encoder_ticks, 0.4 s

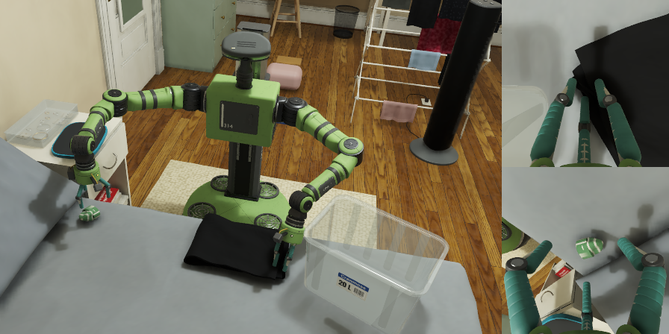R joints 100 60 -104 68 -83 86 -72, 525 -451 124, 0 0 -100, 98 -18 0, 102. L joints 86 53 -103 92 71 -48 -132, 601 261 41, 47 -13 -87, -3 -99 14, 34. Torso joints 376. Camera 1692 280 1222, -80 -11 -58, -18 98 6
3182,2726,863,2820,1102,3031,1225,102,3023,2656,875,3097,2860,1506,543,34,376

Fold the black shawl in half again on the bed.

3182,2726,863,2820,1102,3031,1226,102,3017,2670,877,3084,2875,1517,510,50,376
